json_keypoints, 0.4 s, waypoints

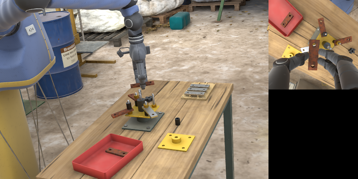R 705 -287 219, 1 1 -100, -22 98 0, 24, tips 0 -23 176, 15 24 178, -15 24 178. Base. Camera 975 -1810 816, -18 91 -37, 98 15 -12
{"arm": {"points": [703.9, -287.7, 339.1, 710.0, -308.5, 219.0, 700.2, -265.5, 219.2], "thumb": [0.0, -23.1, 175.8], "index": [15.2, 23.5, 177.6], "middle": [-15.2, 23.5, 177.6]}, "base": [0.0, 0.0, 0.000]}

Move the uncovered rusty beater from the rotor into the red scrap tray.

{"arm": {"points": [636.5, -426.3, 326.7, 634.8, -441.4, 206.7, 638.9, -412.2, 206.6], "thumb": [0.0, -5.0, 168.2], "index": [15.2, 8.0, 172.4], "middle": [-15.2, 7.9, 172.5]}}
